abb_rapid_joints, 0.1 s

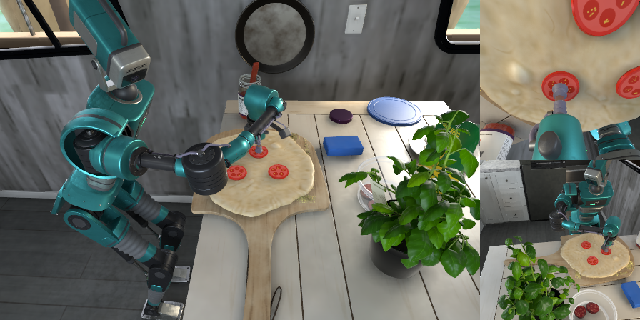R joints 119 21 -84 81 -88 97 -98, 464 -22 24, 0 0 -100, -38 -93 0, 40. Torso joints 392. Camera 482 -824 663, -7 76 -64, 100 7 -3
MoveAbsJ [119.4,21.5,-84.2,80.7,-88.3,97.3,-98.5], vmax, fine, tool0;
g_MoveTo 40.0;
Set_torso [391.7];

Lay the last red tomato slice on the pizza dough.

MoveAbsJ [121.5,21.1,-83.1,79.7,-86.8,99.5,-98.7], vmax, fine, tool0;
